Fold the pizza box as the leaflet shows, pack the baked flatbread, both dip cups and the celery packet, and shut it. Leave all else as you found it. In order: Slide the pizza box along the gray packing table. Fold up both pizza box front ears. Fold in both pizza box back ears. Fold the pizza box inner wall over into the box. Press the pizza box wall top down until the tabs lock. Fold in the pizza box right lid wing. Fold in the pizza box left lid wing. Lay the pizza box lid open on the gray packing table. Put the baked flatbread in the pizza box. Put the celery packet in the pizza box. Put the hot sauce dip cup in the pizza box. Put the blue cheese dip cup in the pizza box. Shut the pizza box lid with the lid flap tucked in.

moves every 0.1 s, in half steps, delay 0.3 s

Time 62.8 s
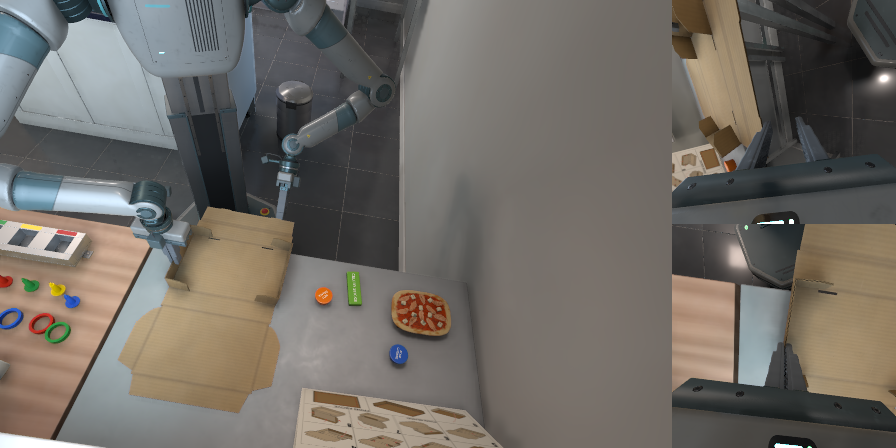C553 R414730375499600500599501487002e333640369 L482747427490571430509570570047e555663513

R496506489 L490442464
R496506489 L489442456500500500500
R496506489 L489442453511500499500e510490432
R496506489 L489444449522500497503
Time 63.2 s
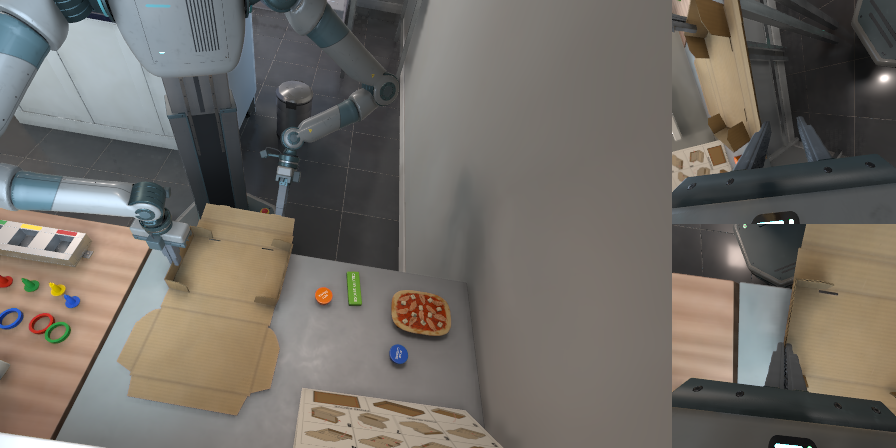C553 R414730374500600500599500487002e332640369 L482738424491571430509570570049e557661511

R496506489 L490446451539500495500
R495506491 L487450455553500493500
R496506492 L486450456562502492500
R496506492 L485450455565502492503
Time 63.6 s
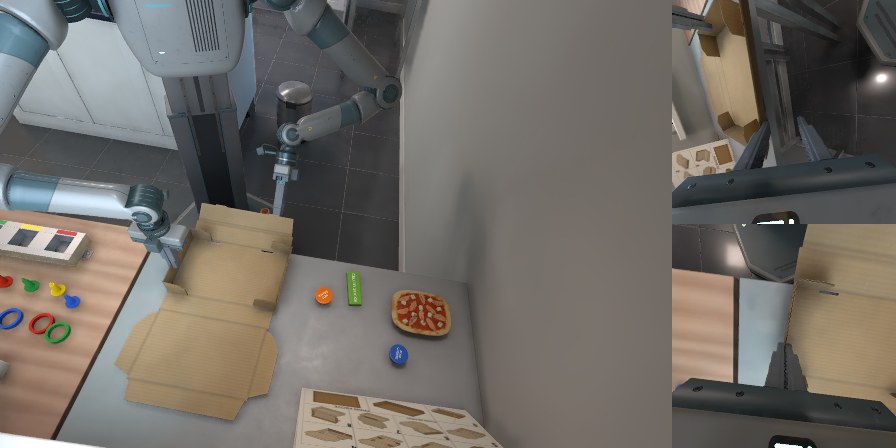C553 R414730372500600500599500486002e332639369 L481729417492574433509567574051e559660502

R496506492 L486454453563502491500
R496508492 L487456455562502492500
R497510495 L489462456556502493500
L489466459551502494505
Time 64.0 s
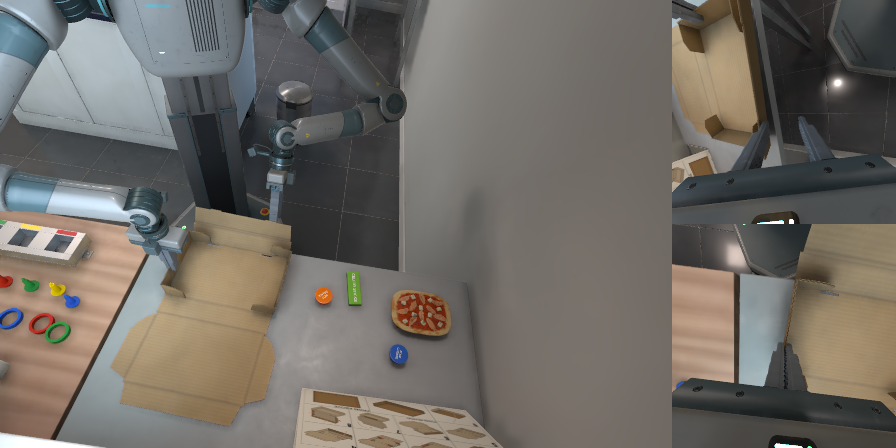C553 R413730370500600500599500486002e332639369 L480722410495591459511541591053e558656477

R497512500 L491476463536500496500
L493486469520502498504
L500494474507512501500
L506500479500526500504
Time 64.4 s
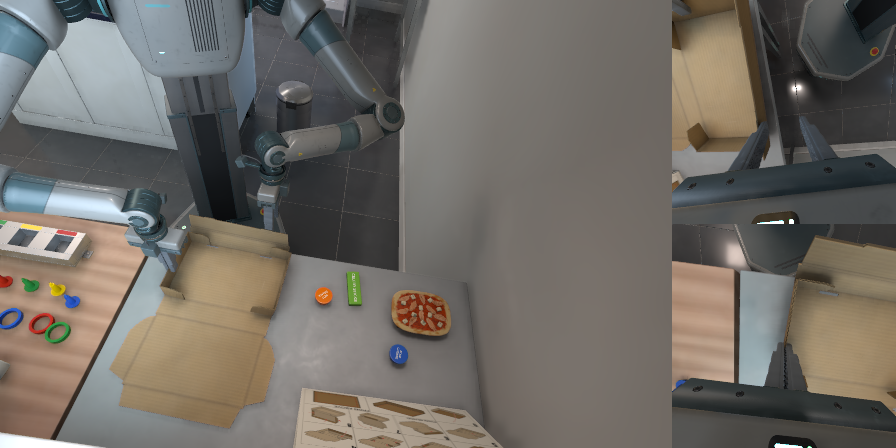C553 R413730369500600500599500486002e331638369 L479716403499600491512509599058e551650453

L514504478496546502500
L522508479493562502504
L526514477486574505500
R497512500500496500500 L527518473481578511504
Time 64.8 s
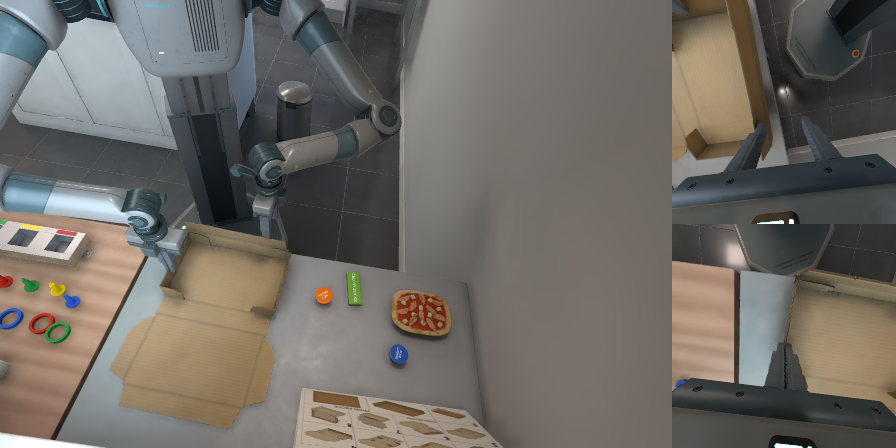C553 R413730369500600500599500486002e331638369 L478715398500600501518499598065e548648446

L527522468479580514500
L526526467479582517500
L524530463481580518500
L522532462482578519500
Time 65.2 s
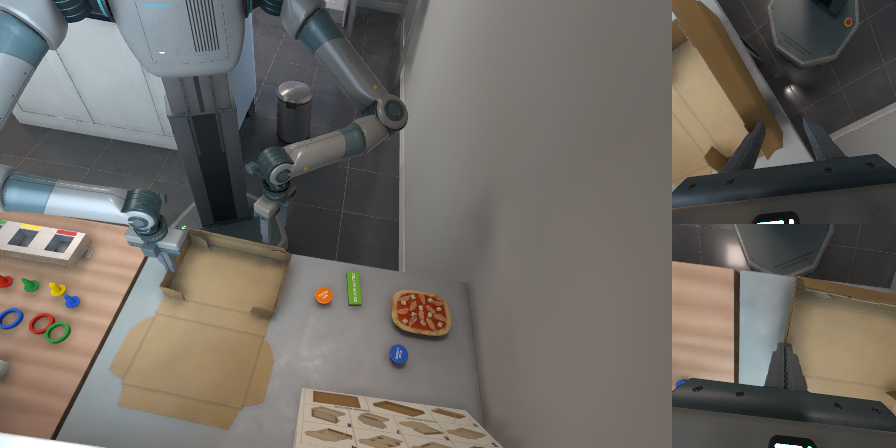C553 R413730369500600500599500486002e331638369 L482717395496600496553505585070e552644449

L517534465487566520500
L514534473489554517500
L509532482493532512500
L506530489496516505494
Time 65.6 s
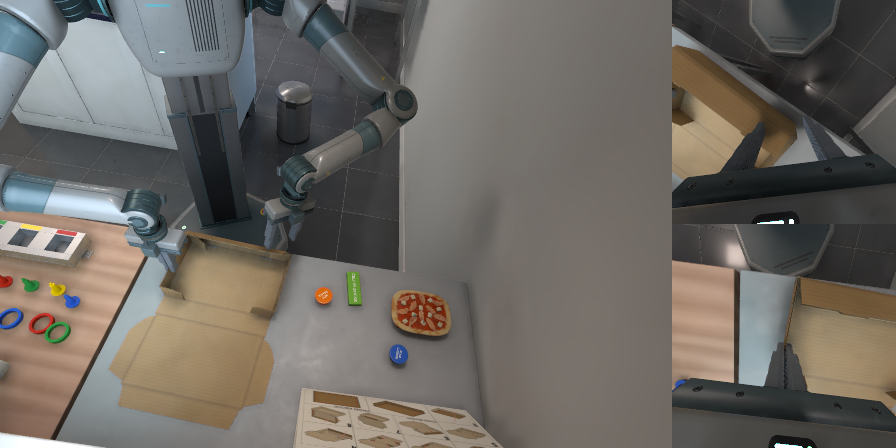C553 R413730369500600500599500486002e331638369 L486720389481598490584521551071e558640455

L502524497
L500516500501500496484
L496512505
L493508505504498495492
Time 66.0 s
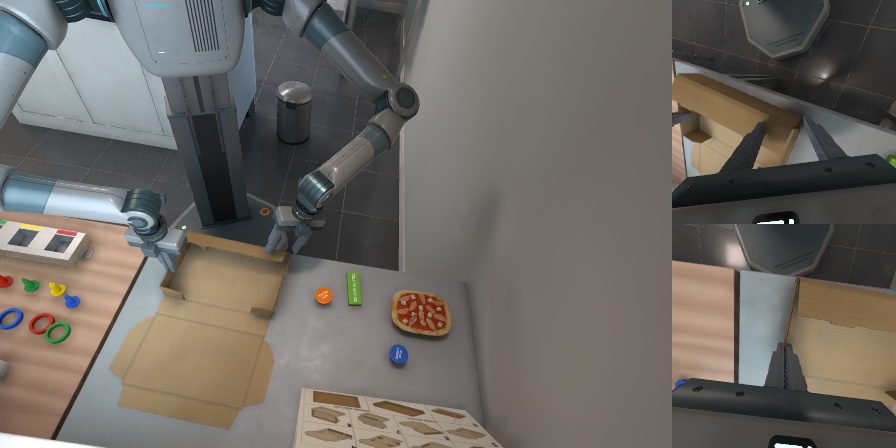C553 R413730369500600500599500486002e331638369 L487724385468594491590533527070e559640456

L491506505
L489504504
hold
hold
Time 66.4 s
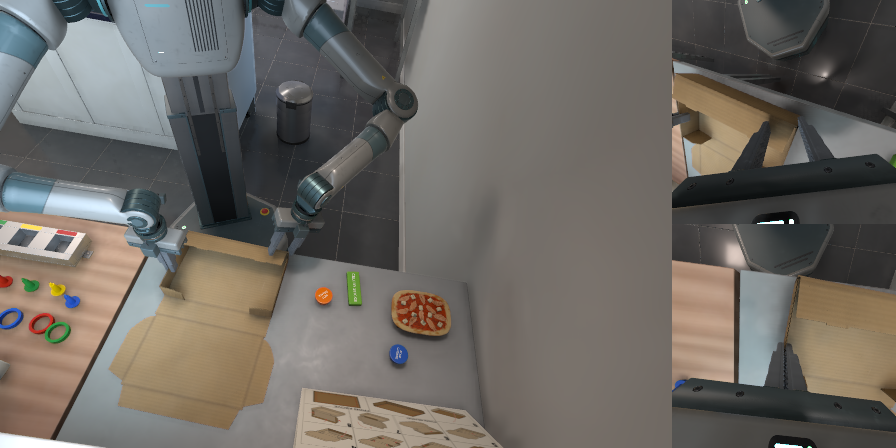C553 R413730369500600500599500486002e331638369 L487725385469595490591532527052e558641456

L491504505502500501507
hold
hold
hold
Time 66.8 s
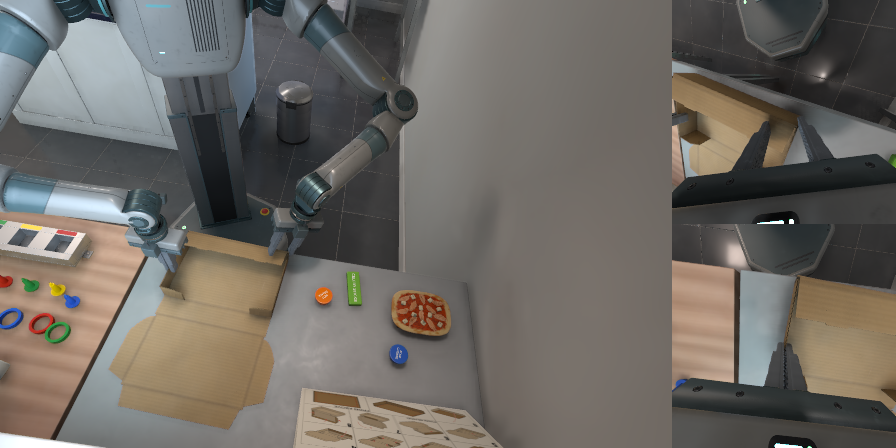C553 R413730369500600500599500486002e332638369 L487725385470595491591531527051e558641455

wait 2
L502506494503504500513
L512508484503506500520
L514510488501488498500
L511512499501462498500
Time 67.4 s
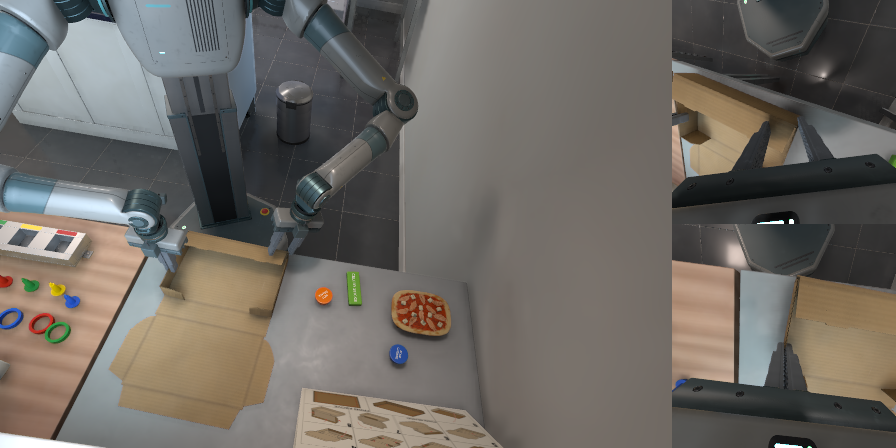C553 R413730369500600500599500486002e331638369 L487725385470595490591531527051e558641455

L501510508500436497500
L493510515501420498500
L484508518501412498500
L472504513500408500494
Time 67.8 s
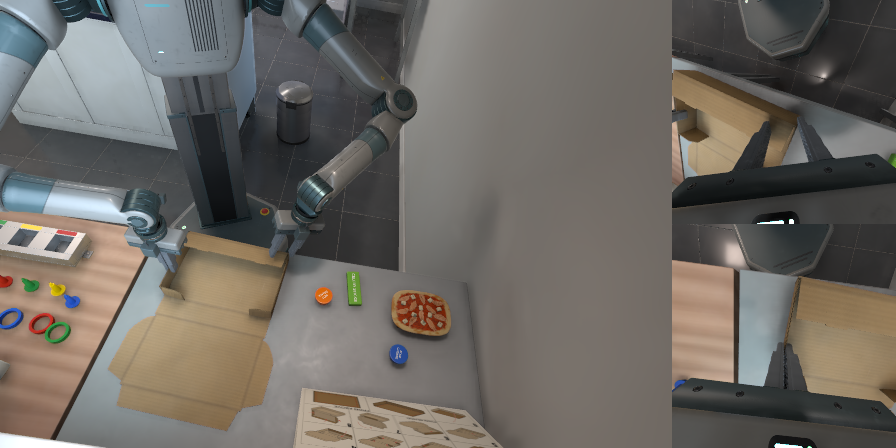C553 R413730369501600500599499486002e331638369 L487725383470595490590532531050e558641455

L470504509503410500500
L471504505503412500492
L470502499503418502500
L475504496503428502494
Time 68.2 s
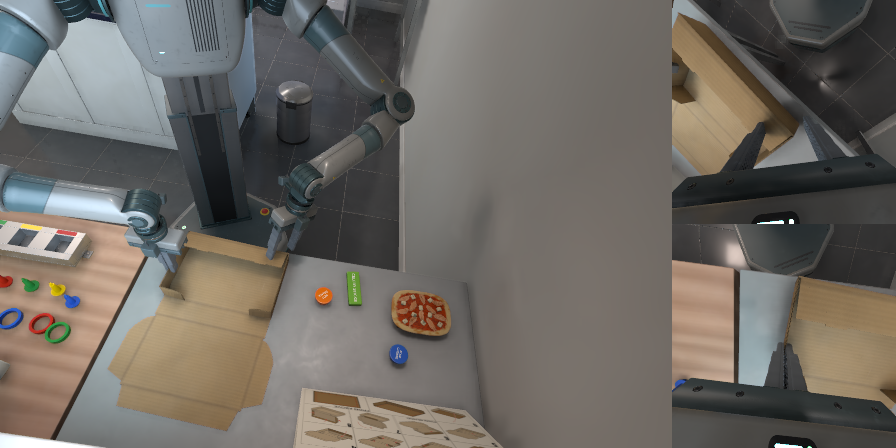C553 R413730369500600500599500486002e331638369 L486726385478595477566532568066e558647461

L481502492504450501500
L486504492507474501495
L490504490508490499500
L493506492510498500500
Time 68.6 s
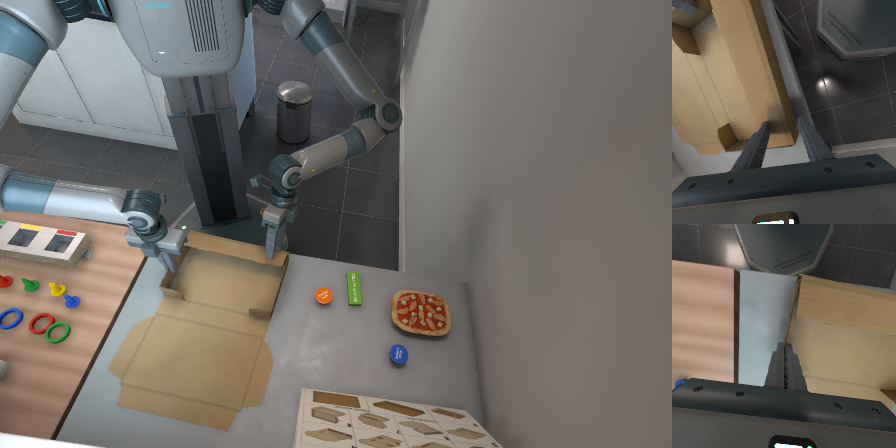C553 R413730369500600500599500486002e331638369 L482726385491595469527532591053e551656461

L495510493511500499500
L497516495514500498500
L497522498517500498500
L497524500520500498495
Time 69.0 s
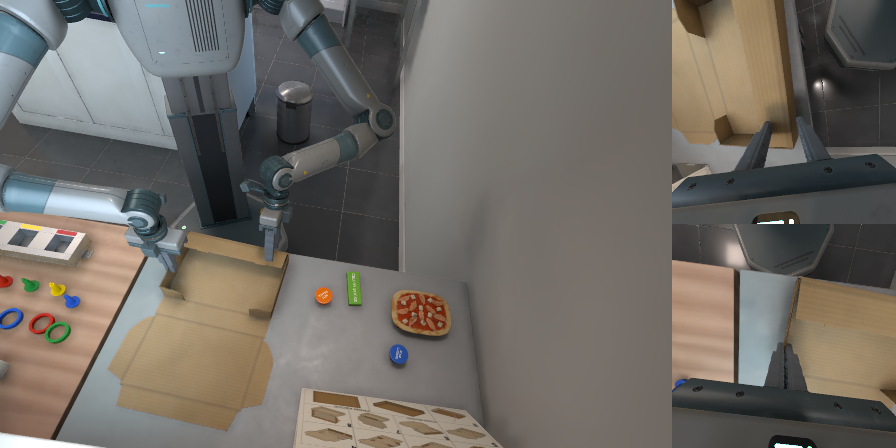C553 R413730369500600500599500486003e331638369 L480726383495596472516529594047e548658458

L499524502520500498500
L498522503520500498500
L498514506514500498500
hold
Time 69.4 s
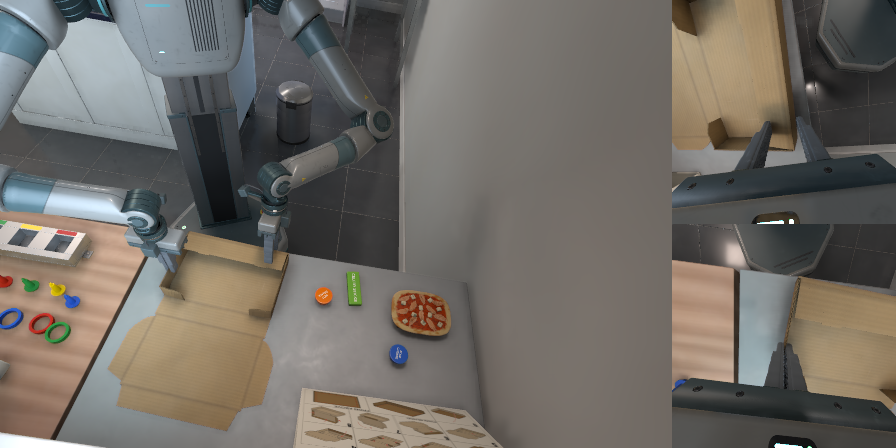C553 R413730369500600500599500486002e331638369 L480727383496598479517521596044e545657454

hold
hold
hold
hold
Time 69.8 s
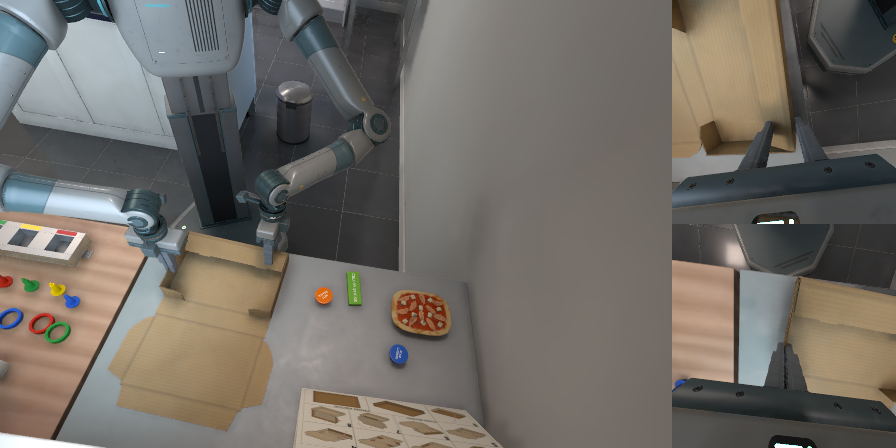C553 R413730369500600500599500486002e331638369 L480729383497599487517513598042e543657450

L499512504510500497497
L498514506518500496493
L498518509528500494500
L500518513534500496496
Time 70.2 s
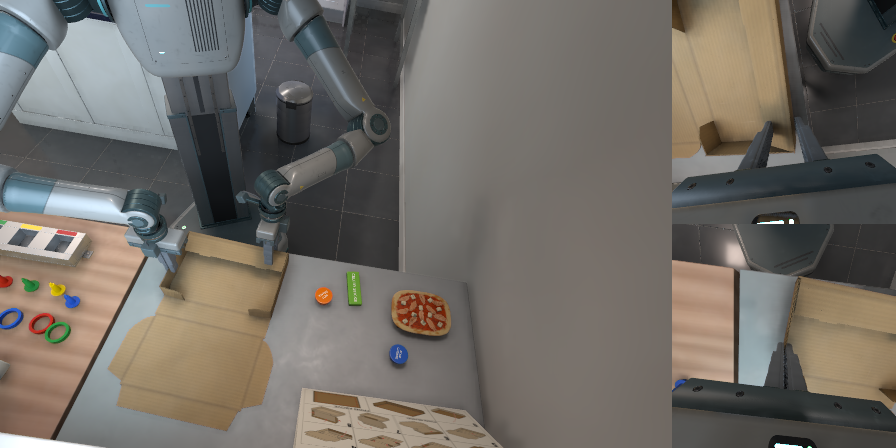C553 R413730369500600500599500486002e331638369 L480729383497599487517513598041e543657450

L499518514538500494500
L500518516535498494495
L500516516528500494500
L500516516518500496490
